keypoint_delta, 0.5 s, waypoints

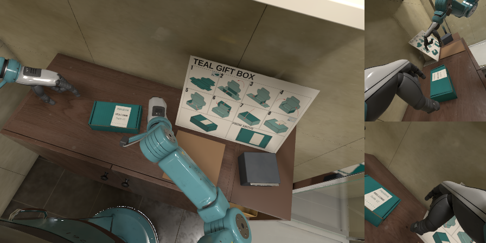R -39 631 322, -9 96 28, 6 -28 96, 48, tips 15 4 124, 15 89 125, 6 44 74. L -330 619 364, 24 97 -7, -94 21 -28, 47, tips 15 -4 124, 15 -89 125, 6 -43 74. Base. Camera 797, 8 90 43, 100 -8 0

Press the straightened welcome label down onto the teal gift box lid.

R390539526523495551521474533t500500500m500500501 L500500500495501499504499501t500500500i500500500m500500500
